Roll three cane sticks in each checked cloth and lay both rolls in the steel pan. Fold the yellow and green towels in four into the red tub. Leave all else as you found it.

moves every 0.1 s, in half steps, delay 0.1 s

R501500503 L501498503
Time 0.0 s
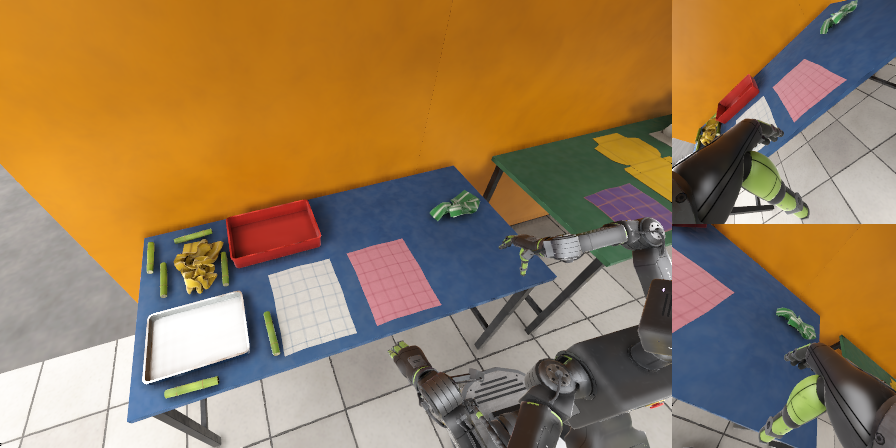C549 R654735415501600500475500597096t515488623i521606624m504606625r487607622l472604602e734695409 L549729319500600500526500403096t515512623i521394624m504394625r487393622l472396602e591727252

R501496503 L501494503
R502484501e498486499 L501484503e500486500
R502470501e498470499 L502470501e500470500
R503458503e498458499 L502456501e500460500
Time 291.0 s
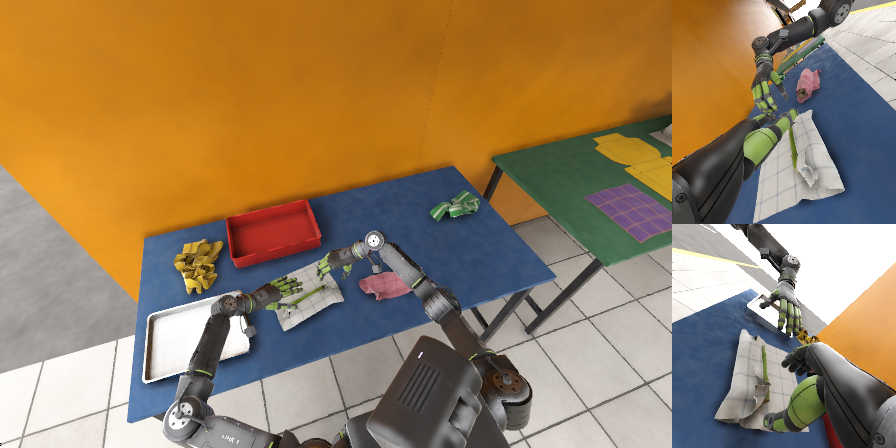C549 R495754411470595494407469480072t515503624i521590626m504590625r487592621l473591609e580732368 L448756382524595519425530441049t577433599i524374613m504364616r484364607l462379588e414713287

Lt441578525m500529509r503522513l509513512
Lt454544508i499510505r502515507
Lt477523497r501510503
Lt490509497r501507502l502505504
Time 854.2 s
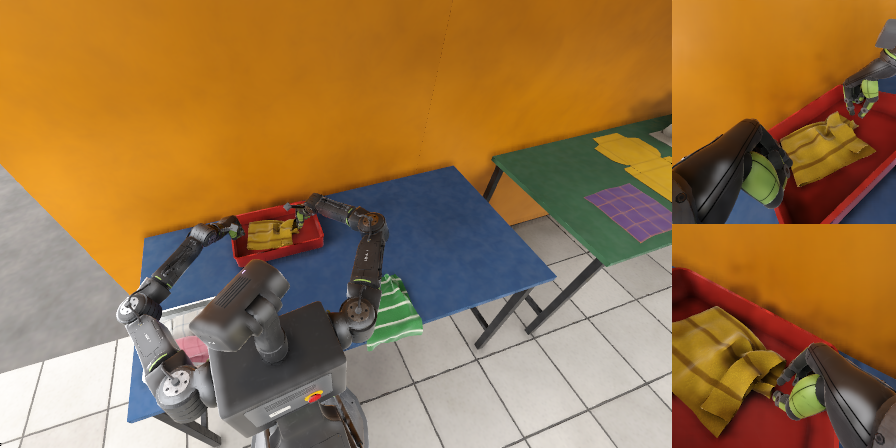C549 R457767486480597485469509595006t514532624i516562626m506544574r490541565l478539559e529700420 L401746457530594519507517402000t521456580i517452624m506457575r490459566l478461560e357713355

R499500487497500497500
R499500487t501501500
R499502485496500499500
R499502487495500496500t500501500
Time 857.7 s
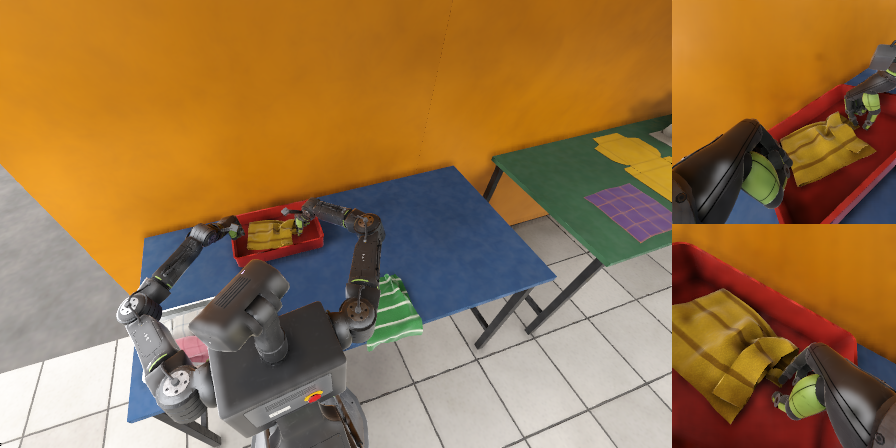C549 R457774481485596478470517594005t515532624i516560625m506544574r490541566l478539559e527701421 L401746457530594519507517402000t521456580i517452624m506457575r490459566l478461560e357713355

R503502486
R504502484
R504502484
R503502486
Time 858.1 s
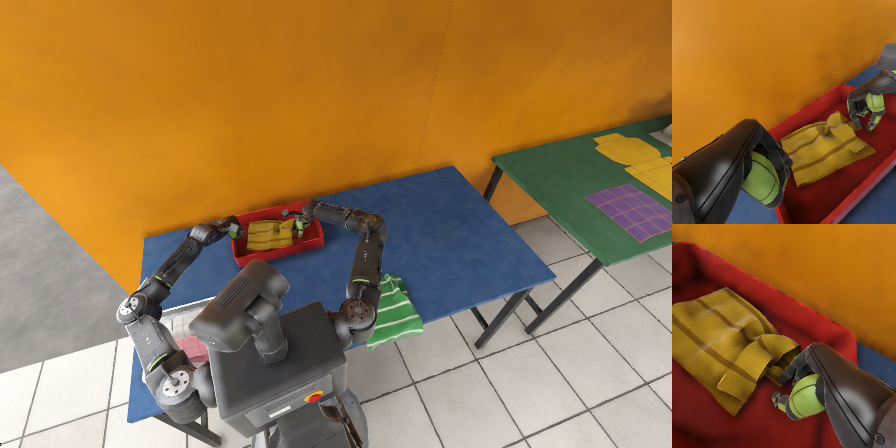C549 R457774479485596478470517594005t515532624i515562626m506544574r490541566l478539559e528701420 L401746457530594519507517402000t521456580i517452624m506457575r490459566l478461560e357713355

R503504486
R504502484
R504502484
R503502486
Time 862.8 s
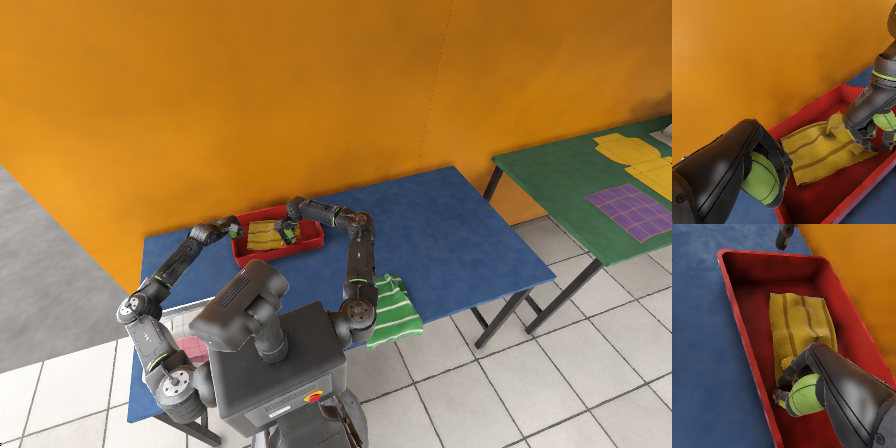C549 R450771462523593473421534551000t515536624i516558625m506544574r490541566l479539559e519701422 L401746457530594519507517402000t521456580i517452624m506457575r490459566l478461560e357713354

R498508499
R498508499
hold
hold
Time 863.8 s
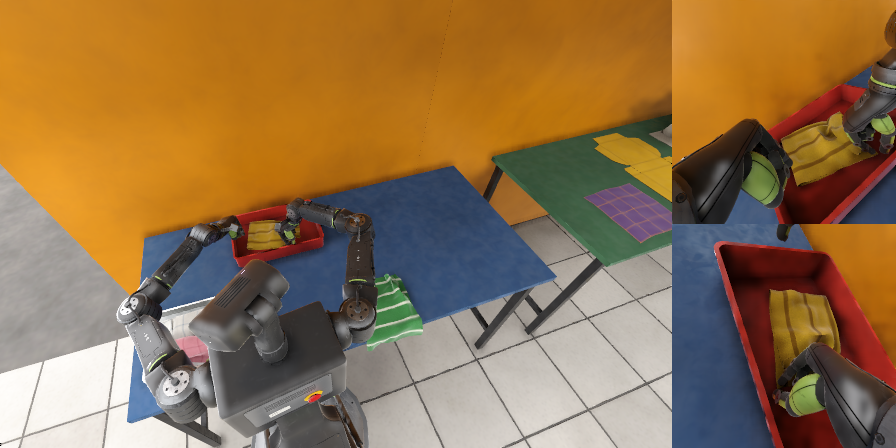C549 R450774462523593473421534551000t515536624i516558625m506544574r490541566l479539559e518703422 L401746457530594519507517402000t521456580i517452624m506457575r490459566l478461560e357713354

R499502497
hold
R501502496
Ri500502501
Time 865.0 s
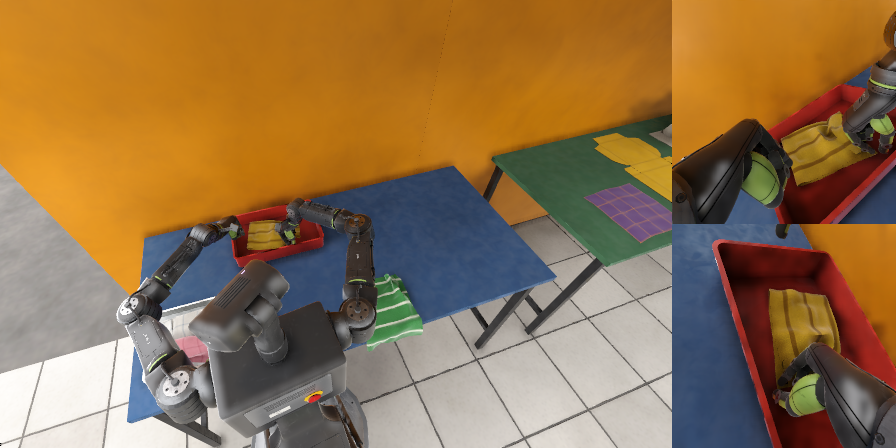C549 R450774463523594473421534551000t515536624i516557625m506544574r490541566l479539559e517703422 L401746457530594519507517402000t521456580i517452624m506457575r490459566l478461560e357713355

R501500509i499506502
R501500509
R501502509
R501502509
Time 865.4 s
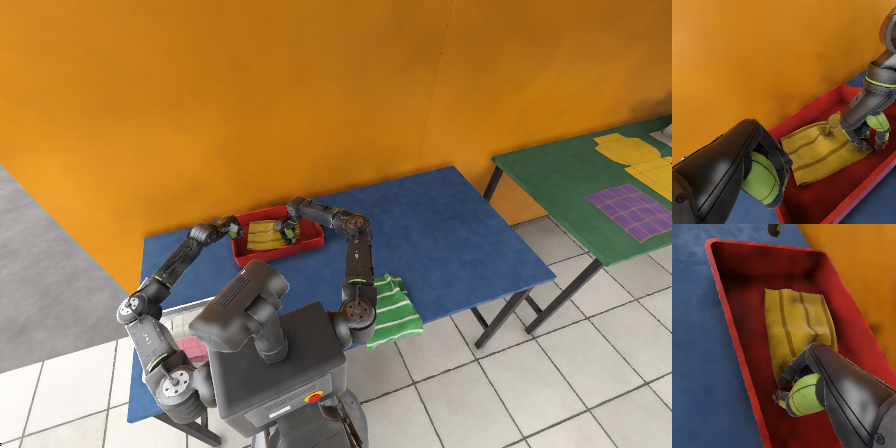C549 R450774466523594473421534552000t515536624i516558626m506544574r490541566l479539559e516704422 L401746457530594519507517402000t521456580i517452624m506457575r490459566l478461560e357713355

R501502509i499506501
R502502507
R503500508
R503500510
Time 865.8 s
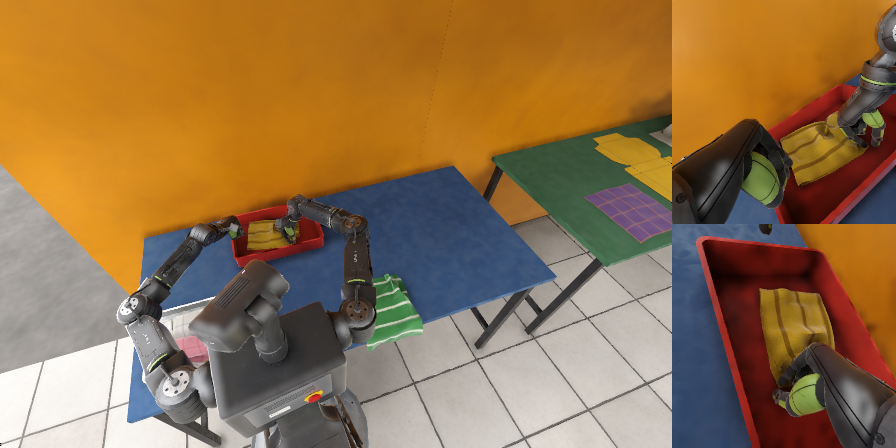C549 R450774468523594473421534551000t515536624i516558625m506544574r490541566l479539559e514704422 L401746457530594519507517402000t521456580i517452624m506457575r490459566l478461560e357713355

hold
R500502500
hold
hold
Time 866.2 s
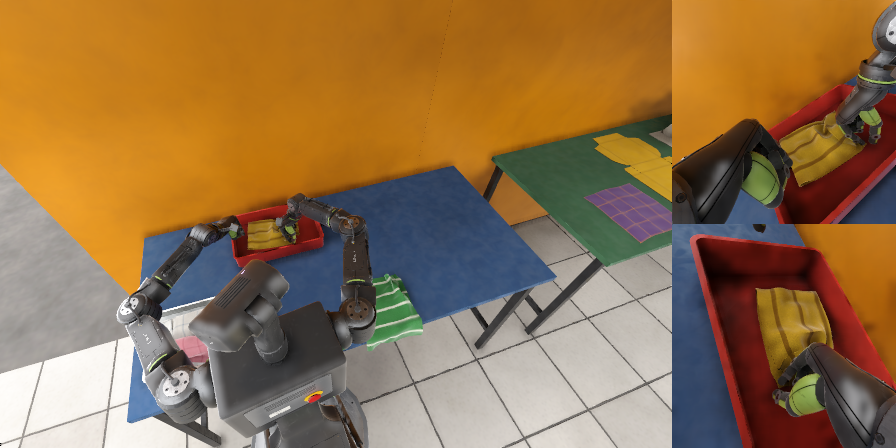C549 R450774469523594473421534551000t515536624i516558625m506544574r490541566l479539559e513705422 L401746457530594519507517402000t521456580i517452624m506457575r490459566l478461560e357713355

R501488498
R501478498500502500500
R503462499500508504500i500501500
R505454498502514507500i500497499
R509450499504520512500i501496499
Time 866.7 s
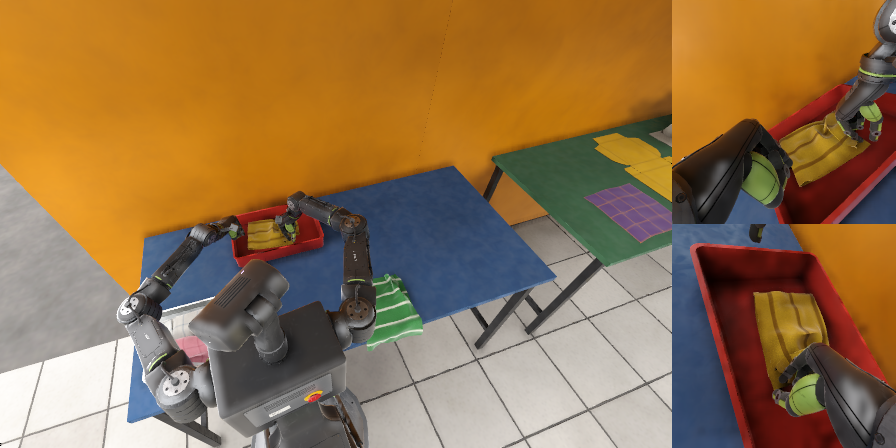C549 R450770469521594472422533553002t515536624i515563626m506544574r490541566l479539559e515703422 L401746457530594519507517402000t521456580i517452624m506457575r490459566l478461560e357713355

R513452501506524517500
R516454502507528520500
R519458501505528521500i500499500
R518462503507528520500e552484488
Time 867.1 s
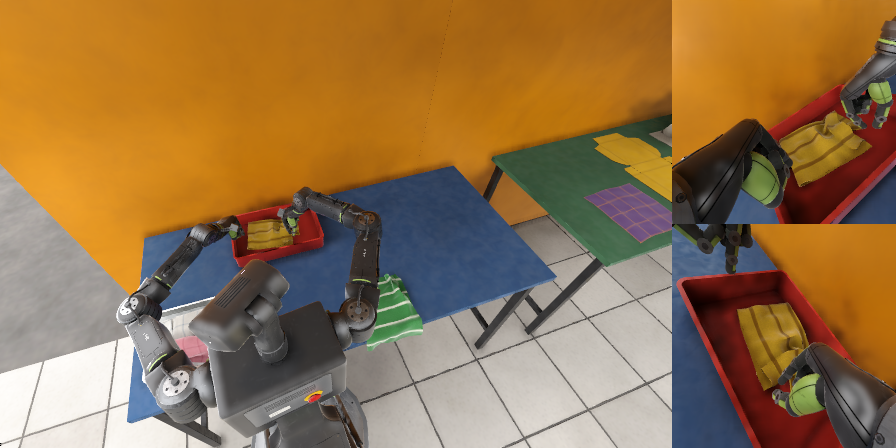C549 R452760470505596474430522568001t515536624i516559625m506544574r490541566l479539559e526699421 L401746457530594519507517402000t521456580i517452624m506457575r490459566l478461560e357713354

R519464505510528519500e548480487
R520466510511526517500
R522466515512526518500
R524470522514526518500
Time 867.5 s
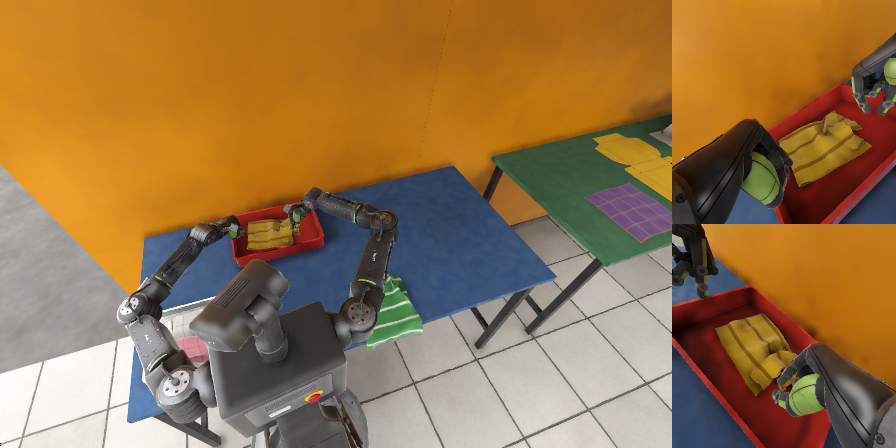C549 R455753472486597482443508582000t515536624i516558625m506544574r490541566l479539559e538695417 L401746457530594519507517402000t521456580i517452624m506457575r490459566l478461560e357713355

R524472527515526517500
R522474526513522516500
R517478522510518513500
R512486518507514509500
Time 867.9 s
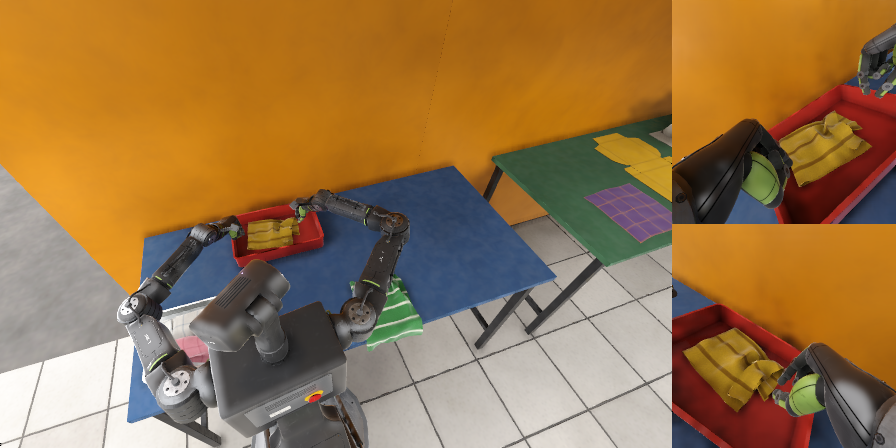C549 R460747478472596496460492591000t515536624i516558625m506544574r490541566l479539559e546694414 L401746457530594519507517402000t521456580i517452624m506457575r490459566l478461560e357713355

R508490512506510507500
R505494504
hold
R499496497
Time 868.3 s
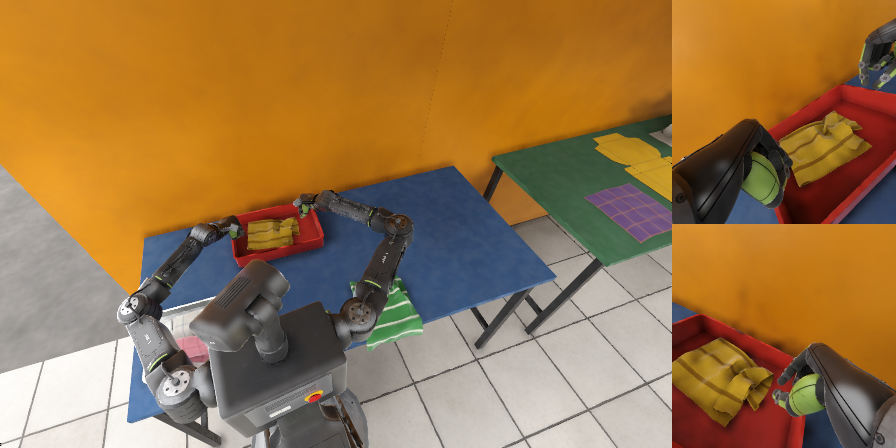C549 R462745482467594502467486594000t515536624i516558625m506544574r490541566l479539559e548695413 L401746457530594519507517402000t521456580i517452624m506457575r490459566l478461560e357713355

hold
R499498497t499494500i499506500
R496504500499500497500t500491500i499509500
R492510505498502495500i499508500
R485518511497504492500t500495500
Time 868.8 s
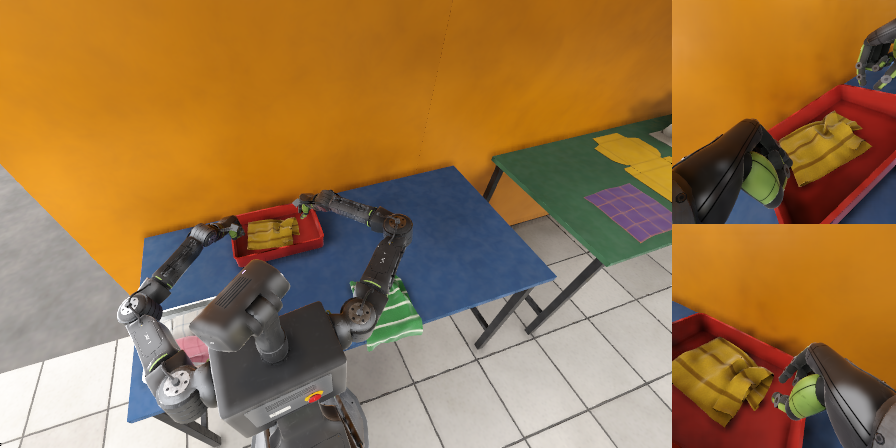C549 R462746482468595502467487594009t515530624i515564625m506544574r490541566l479539559e547695414 L401746457530594519507517402000t521456580i517452624m506457575r490459566l478461560e357713355

R480524514497504490500
R480528512495504490500
R485528511495506490500
R485528511496506488500
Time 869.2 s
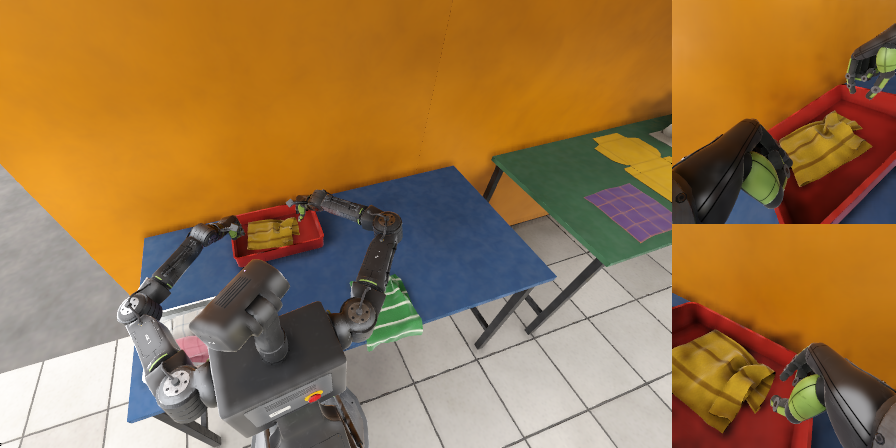C549 R458752485475597499469493595013t515527624i515567625m506544574r490541566l479539559e540696417 L401746457530594519507517402000t521456580i517452624m506457575r490459566l478461560e357713355

R486530509496504488500e454500514
R486532508495504490500
R488532508497504490500
R492534505498502493500
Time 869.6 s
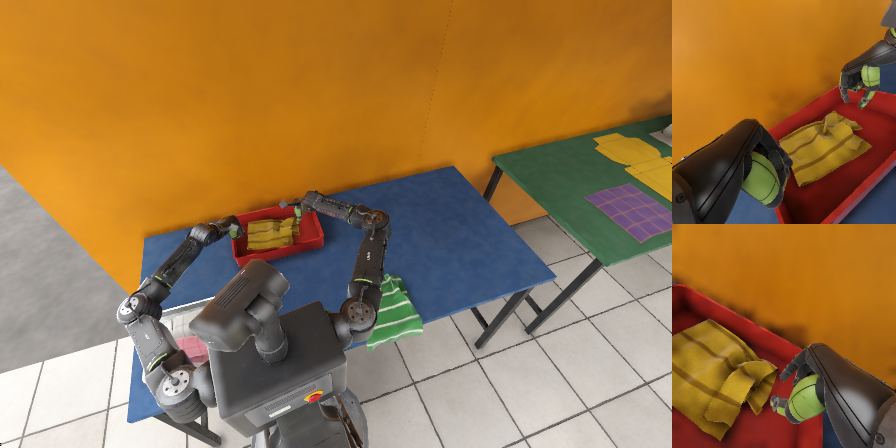C549 R456759488483598496473499596013t515527624i515567625m506544574r490541566l479539559e531696419 L401746457530594519507517402000t521456580i517452624m506457575r490459566l478461560e357713355

R494532504
R497528503
R497526501
R498518499
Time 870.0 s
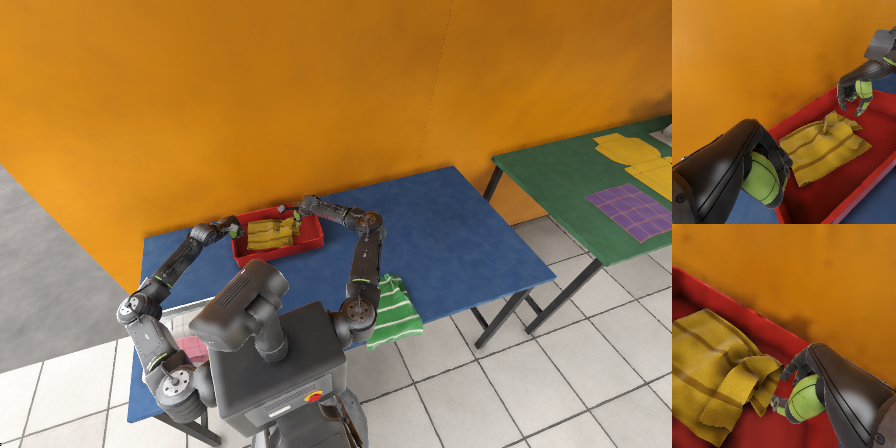C549 R455767490485599496473500596013t515527624i515567625m506544574r490541566l479539559e526701421 L401746457530594519507517402000t521456580i517452624m506457575r490459566l478461560e357713354

R499512497
hold
hold
R501498498
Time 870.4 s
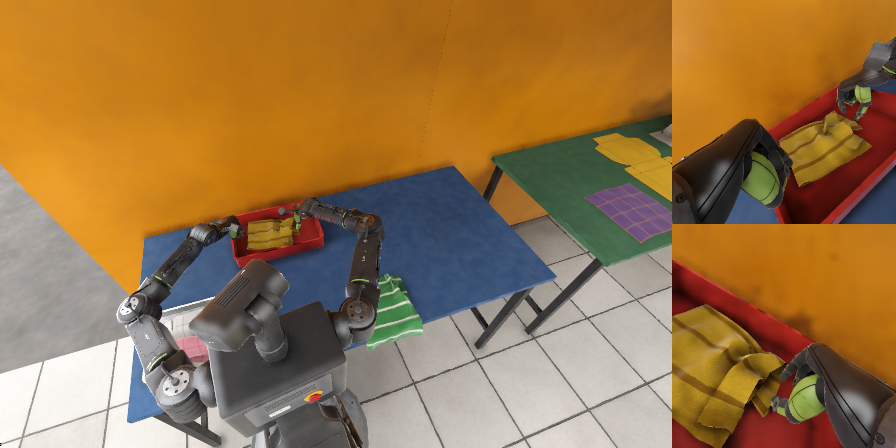C549 R455769490485599496473500596013t515527624i515567625m506544574r490541566l479539559e526702421 L401746457530594519507517402000t521456580i517452624m506457575r490459566l478461560e357713354

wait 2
R499500497500502500500
R496502499
R496506499
R496510500
R496512500
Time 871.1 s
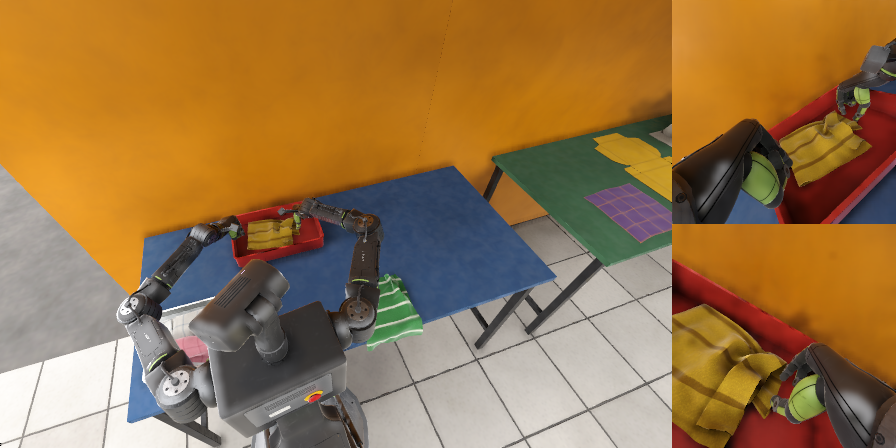C549 R454771490485599496474500597013t515527624i515567625m506544574r490541566l479539559e525703421 L401746457530594519507517402000t521456580i517452624m506457575r490459566l478461560e357713354

R496510500
R495506502
R495506502
R497504501
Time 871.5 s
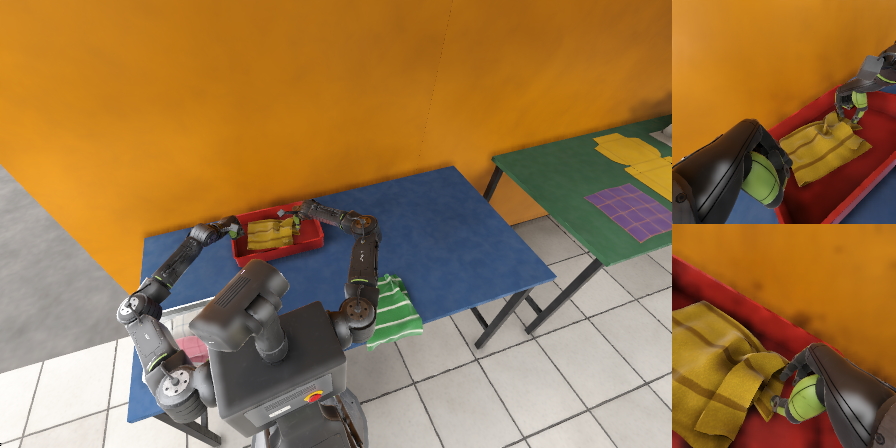C549 R453773491485599496474500597013t515527624i515567625m506544574r490541566l479539559e523704421 L401746457530594519507517402000t521456580i517452624m506457575r490459566l478461560e357713355

R500502500
hold
hold
hold
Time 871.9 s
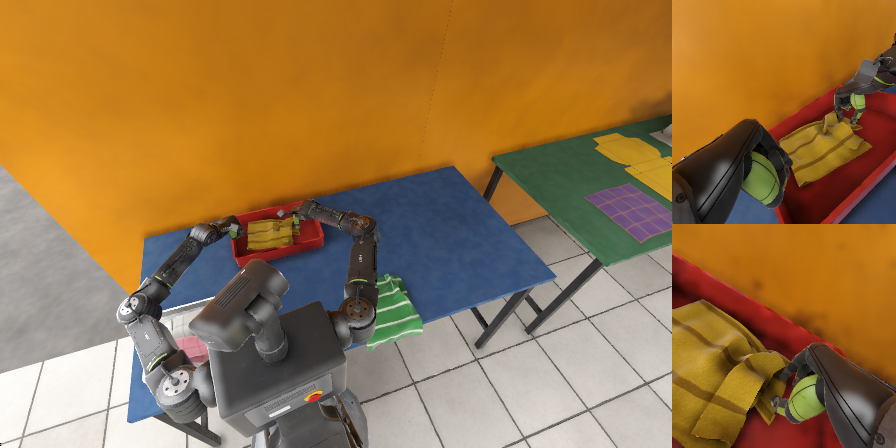C549 R453774492485599496474500596013t515527624i515567625m506544574r490541566l479539559e522705421 L401746457530594519507517402000t521456580i517452624m506457575r490459566l478461560e357713354

R499498497
R499500497
R500502496
R500504496
R501504498
R501504498
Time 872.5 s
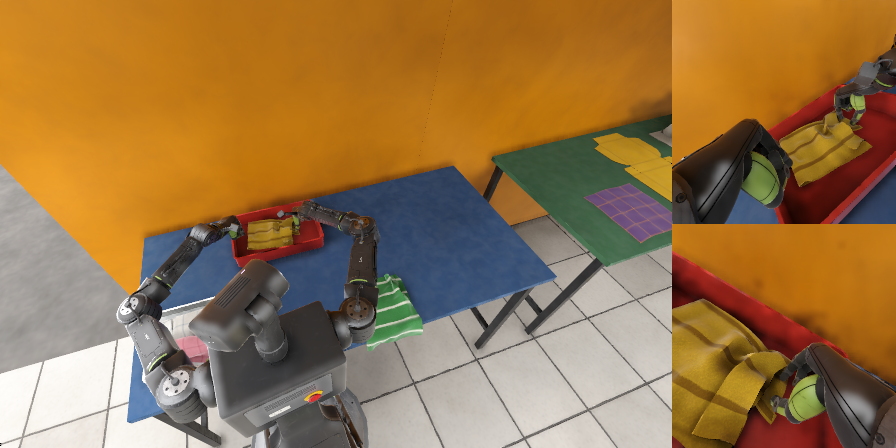C549 R453775491485599496474500596013t515527624i515567625m506544574r490541566l479539559e522706421 L401746457530594519507517402000t521456580i517452624m506457575r490459566l478461560e357713354

hold
R501506498
hold
Rt500501500
R501504496
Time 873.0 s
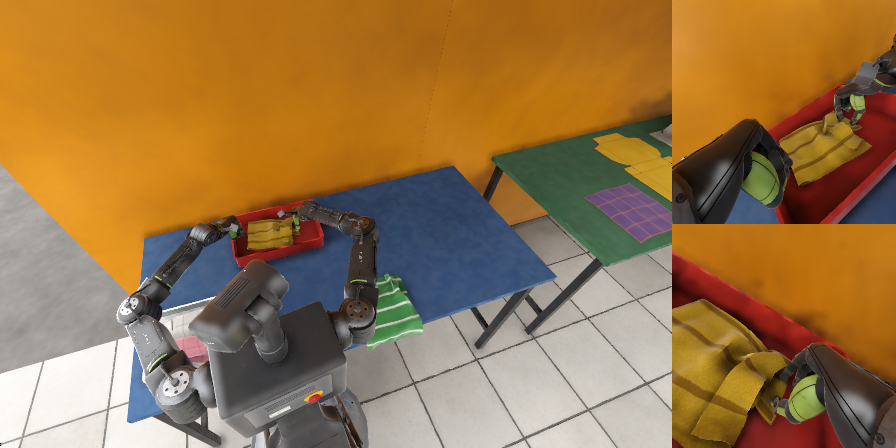C549 R453775492485599496474500596013t515527624i515567625m506544574r490541566l479539559e522706421 L401746457530594519507517402000t521456580i517452624m506457575r490459566l478461560e357713355

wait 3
Rt499505500i500495500
Rt500505500
hold
Rt500504500i501494500
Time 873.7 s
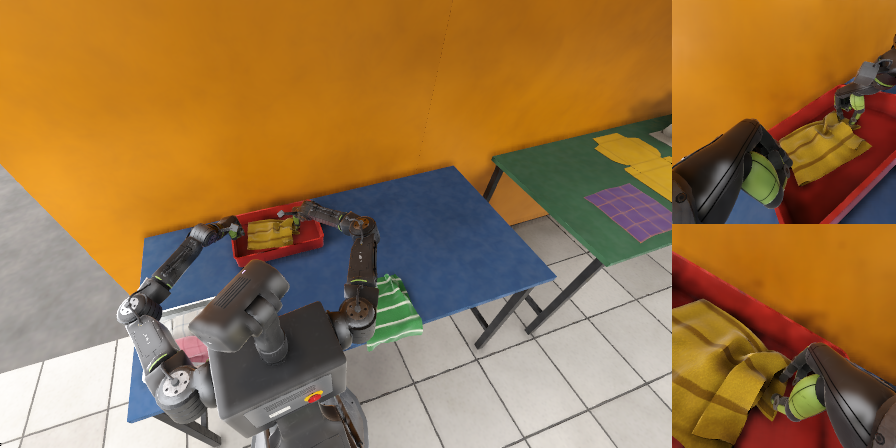C549 R453775491485599496474500596008t516530624i515563626m506544574r490541566l479539559e522706421 L401746457530594519507517402000t521456580i517452624m506457575r490459566l478461560e357713355

Rt500504500
Rt500504500i501494500
Rt499505500i500494500
Rt499505500i500494500
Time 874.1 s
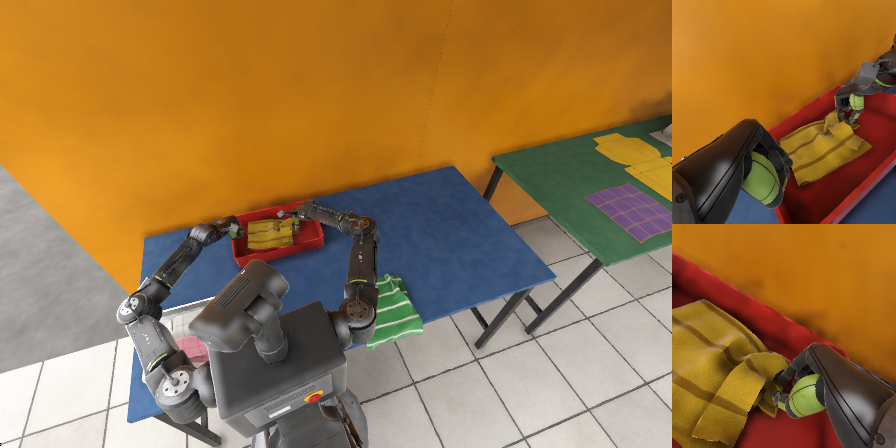C549 R453775492484599496474500596001t516534625i516557626m506544574r490541566l479539559e522706421 L401746457530594519507517402000t521456580i517452624m506457575r490459566l478461560e357713355

R501506496t499505500i501494500
Rt499505500i501493499
Rt499505500i501493498
R501504498t499502499i500496499
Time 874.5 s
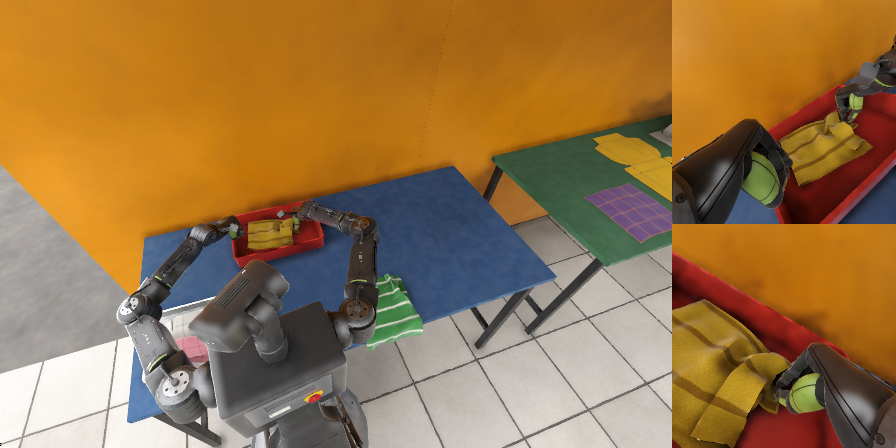C549 R453775491484599496474499596000t516538625i517553626m506544574r490541566l479539559e522706421 L401746457530594519507517402000t521456580i517452624m506457575r490459566l478461560e357713355

Rt500510496i502488496m500500499r500500499l500500499
Rt501518493i503480492m500500497r500500497l500500497
Rt502524490i505476489
R501504496m500500497r500500497
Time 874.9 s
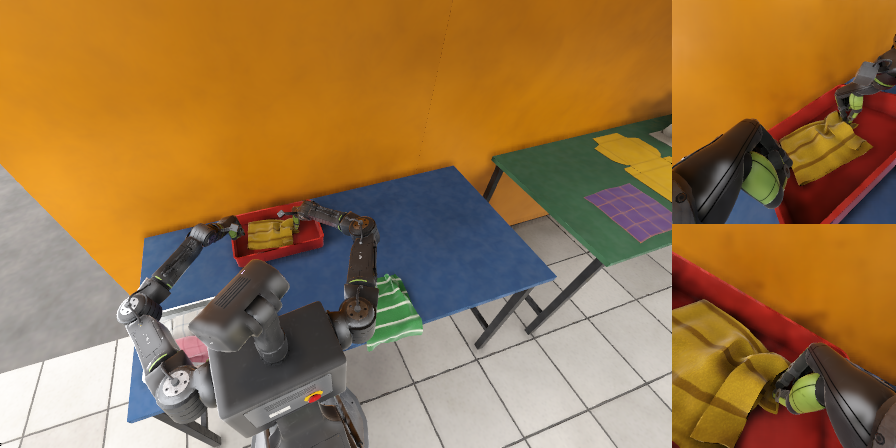C549 R453775492485599496474500596000t516537625i518550625m506544572r490541564l479539557e522706421 L401746457530594519507517402000t521456580i517452624m506457575r490459566l478461560e357713355

Rt501525490i503477489m500500497r500500497l501501498
Rm500500497l501501498
Rm500500497r500500497l501501498
Rm500500497r500500497l500500498
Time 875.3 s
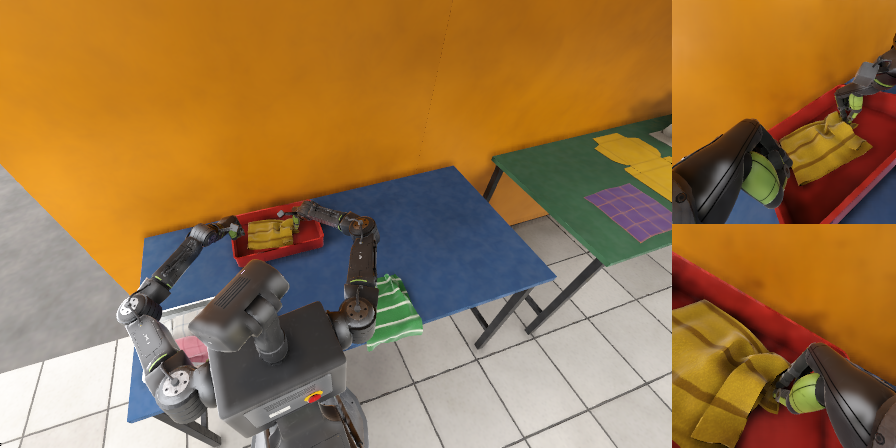C549 R452775492484599496474500596000t515538625i517550625m506544568r491541560l479540555e522706421 L401746457530594519507517402000t521456580i517452624m506457575r490459566l478461560e357713355

R503506497m500500497l500500498
Rm500500497r499501497l500500498
Rm500500497l500501498
Rm500501498
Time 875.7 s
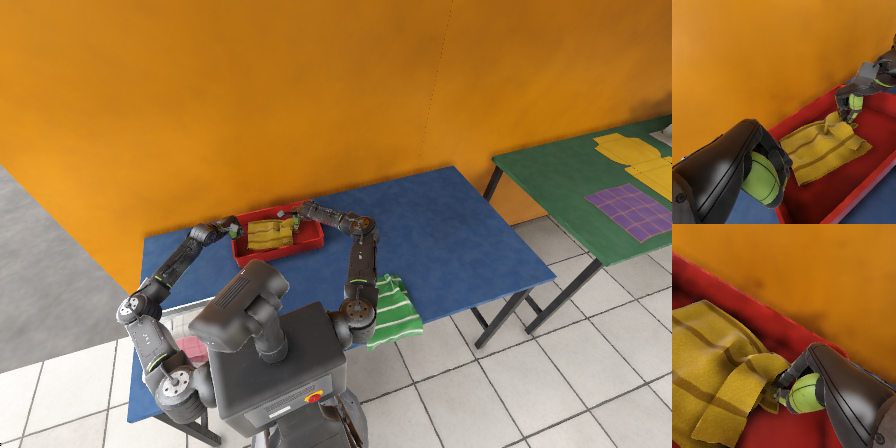C549 R452775492484599496474499596000t515538625i517550625m506544564r490541557l479541552e522706421 L401746457530594519507517402000t521456580i517452624m506457575r490459566l478461560e357713355

Rm500501498r500501499
Rr500502499l500501499
R503504497
R503504497499500497500
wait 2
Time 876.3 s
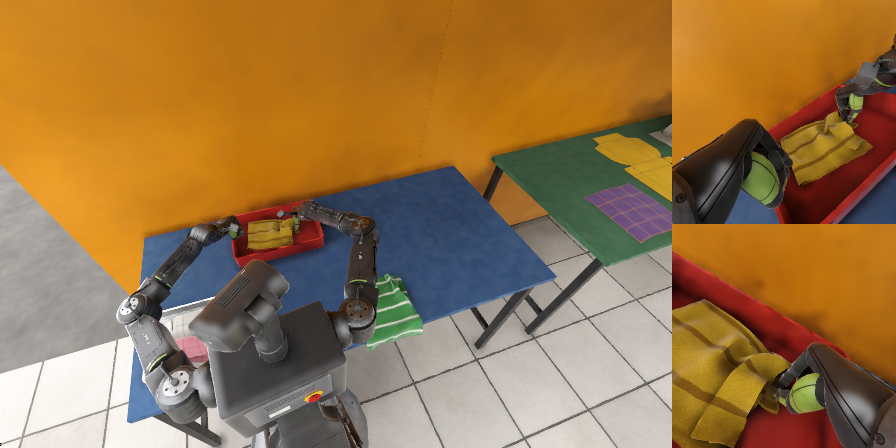C549 R453775491485599496474500596000t515538625i517550625m506545563r490543556l478542551e522706421 L401746457530594519507517402000t521456580i517452624m506457575r490459566l478461560e357713355

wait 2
R501498498
R501496496
R501492496
R501484498
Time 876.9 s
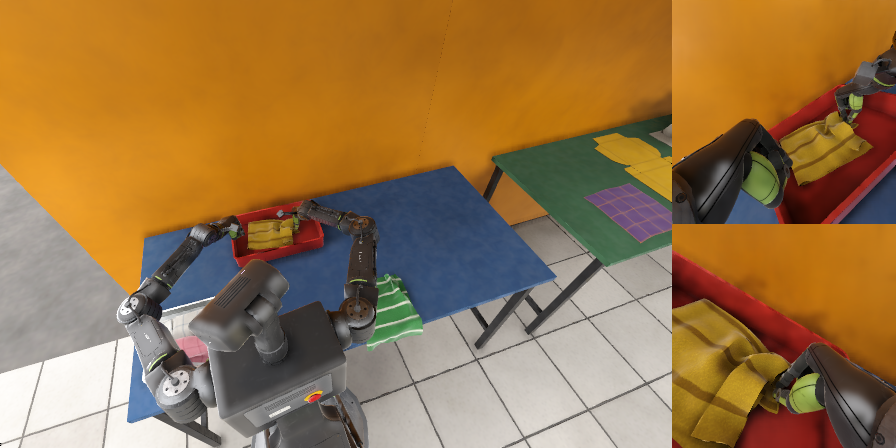C549 R453774491485599496474500596000t515538625i517550625m506545563r490543556l478542551e522705421 L401746457530594519507517402000t521456580i517452624m506457575r490459566l478461560e357713355

R501480498
R501478496
R500480496
R499480497
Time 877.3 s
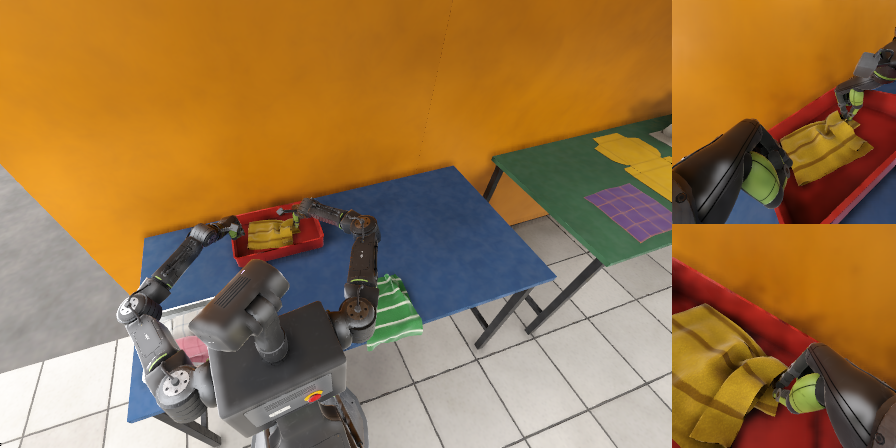C549 R453771491485599496474500596000t515538625i517550625m506545563r490543556l478542551e523704421 L401746457530594519507517402000t521456580i517452624m506457575r490459566l478461560e357713354

R501480498496500500500
R501480498491502501500
R501482498490502503500
R500482496490500503500
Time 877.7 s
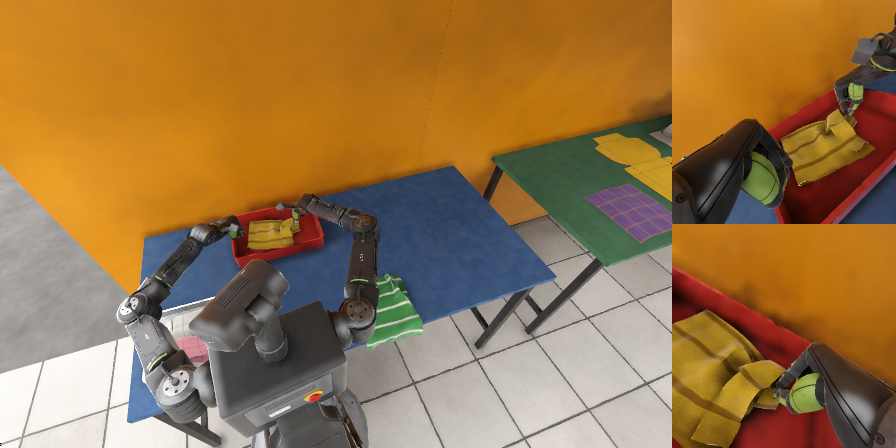C549 R453767491485598492474504597000t515538625i517550625m506545563r490543556l478542551e522703421 L401746457530594519507517402000t521456580i517452624m506457575r490459566l478461560e357713354

R500482494489500500500
R499482491489500500500
R499482491491500501500
R501482492491500501500
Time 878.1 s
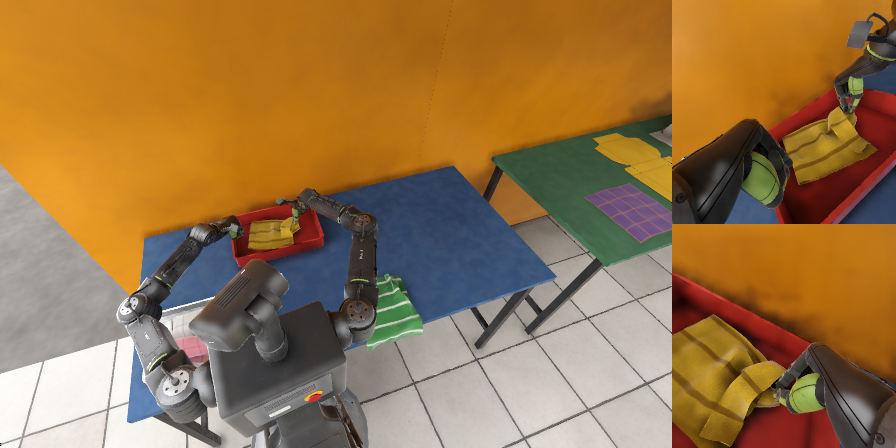C549 R453764490484597484475511596000t515538625i517550625m506545563r490543556l478542551e521702421 L401746457530594519507517402000t521456580i517452624m506457575r490459566l478461560e357713354

R502482490491500501500
R500482489490500503500
R501484492493500502500
R501488492494500500500
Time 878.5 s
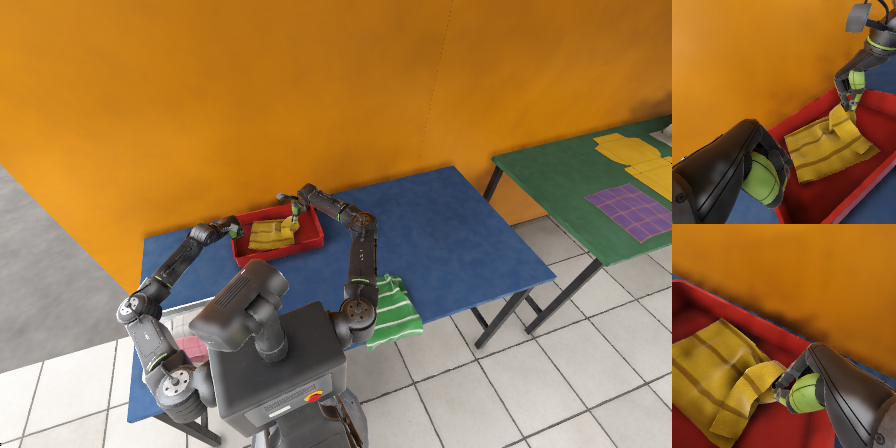C549 R453761488482596477474518595000t515538625i517550625m506545563r490543556l478542551e521701421 L401746457530594519507517402000t521456580i517452624m506457575r490459566l478461560e357713354

R500490494496500500500
R500492494496500500500
hold
hold
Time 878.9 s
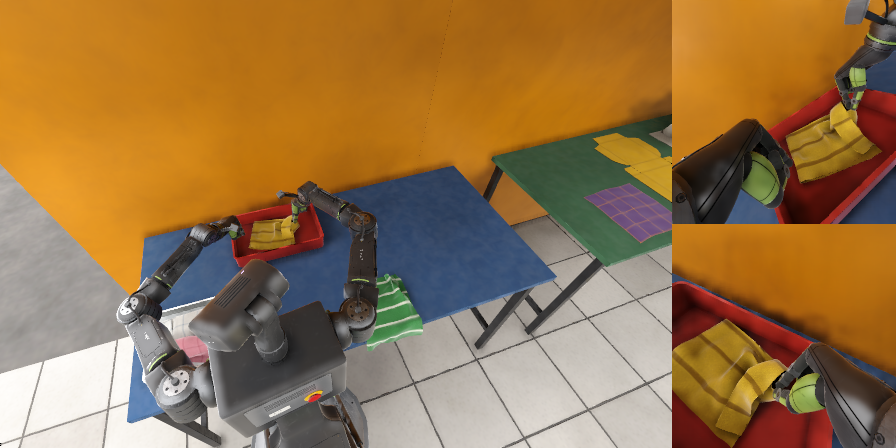C549 R453759487482595474474521594000t515538625i517551625m506545563r490543556l478542551e521700421 L401746457530594519507517402000t521456580i517452624m506457575r490459566l478461560e357713354

hold
R499498502
R498498506
R496500511
R494502515
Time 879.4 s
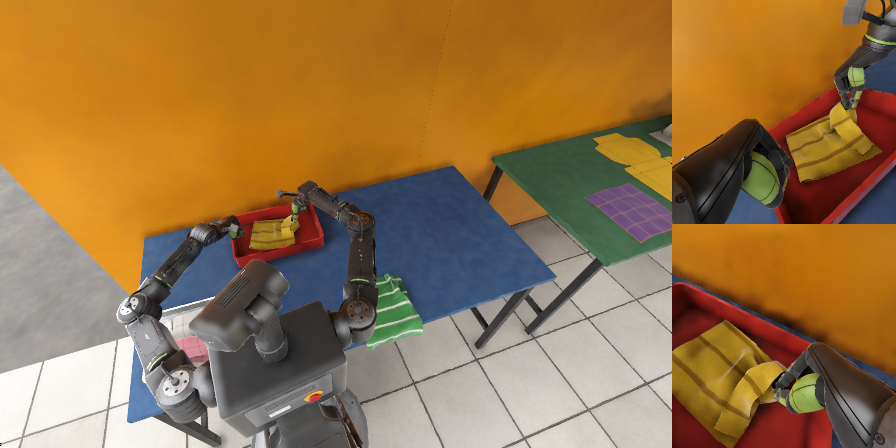C549 R453759489482595474474521594000t515538625i517551625m506545563r490543556l478542551e518701422 L401746457530594519507517402000t521456580i517452624m506457575r490459566l478461560e357713354

R494506515
R497506514
R497506514
R496506516
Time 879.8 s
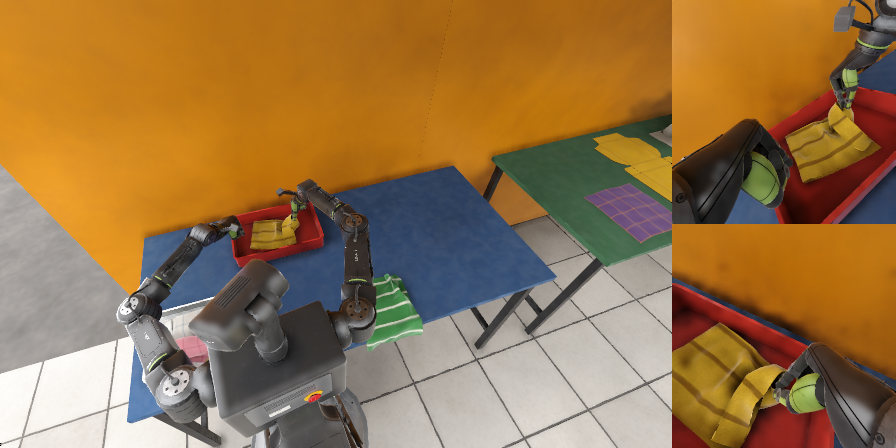C549 R452761493482595474474521594000t515538625i517551625m506545563r490543556l478542551e513703422 L401746457530594519507517402000t521456580i517452624m506457575r490459566l478461560e357713354

R497508514503500499500
R498510512
R498510512501500496500
R496510509
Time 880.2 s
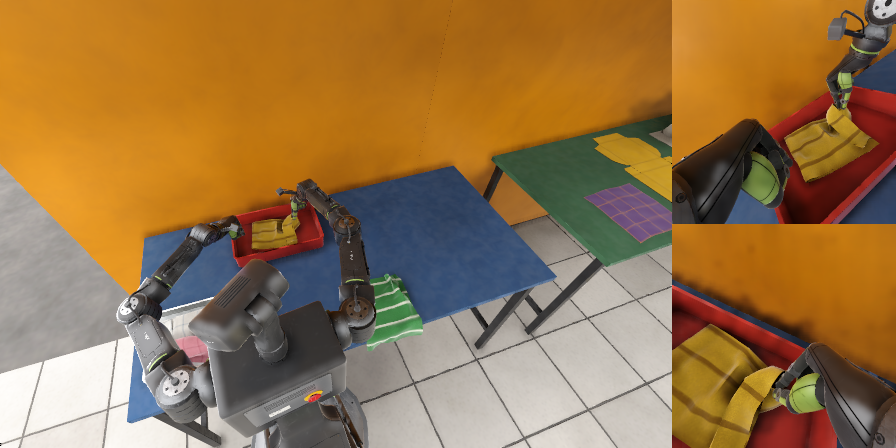C549 R451763497483595475474521594000t515538625i517551625m506545563r490543556l478542551e508705422 L401746457530594519507517402000t521456580i517452624m506457575r490459566l478461560e357713354

R497510507
R500510506503498499500
R501508503
hold
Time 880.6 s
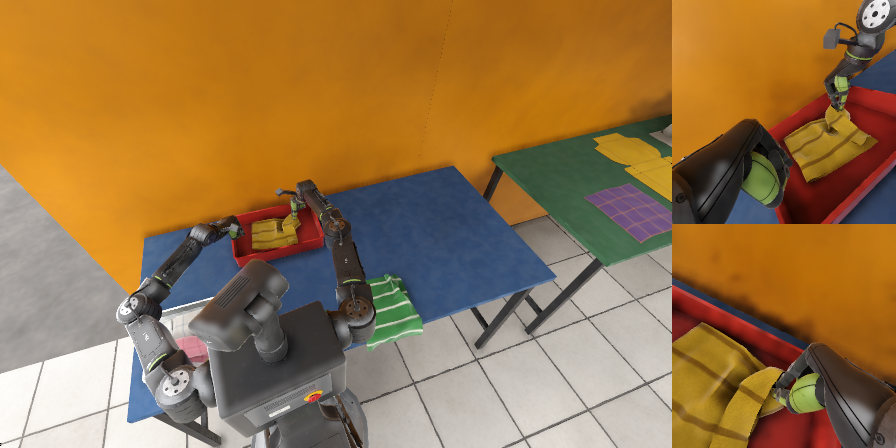C549 R451766499485596475474520594000t515538625i517551625m506545563r490543556l478542551e500707421 L401746457530594519507517402000t521456580i517452624m506457575r490459566l478461560e357713354

R500500496
hold
hold
hold
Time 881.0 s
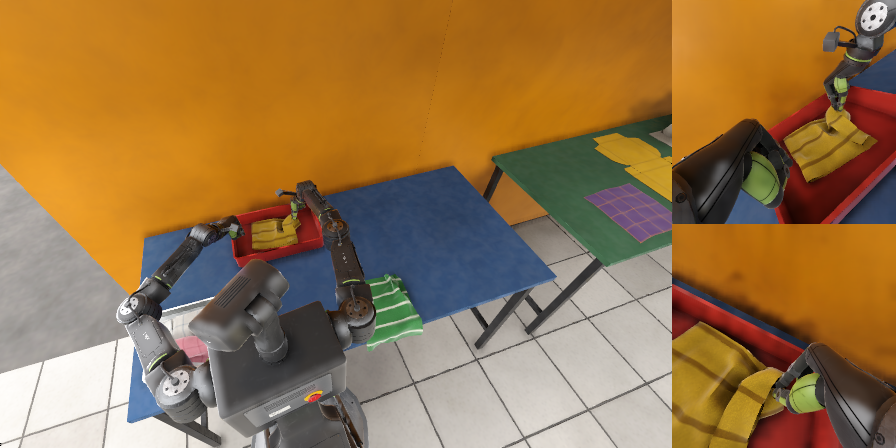C549 R450767500485596475474520594000t515538625i517551625m506545563r490543556l478542551e498708420 L401746457530594519507517402000t521456580i517452624m506457575r490459566l478461560e357713354

hold
hold
R502496494
R503496493
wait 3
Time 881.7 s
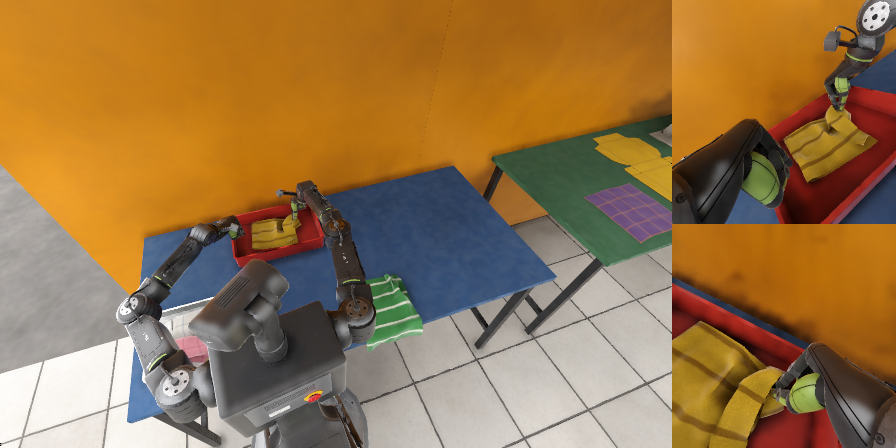C549 R451767499485596475474520594000t515538625i517551625m506545563r490543556l478542551e500708421 L401746457530594519507517402000t521456580i517452624m506457575r490459566l478461560e357713354

R500496494
R502496490503500499500
R504496484505500498500
R505496481506498500500e545486505
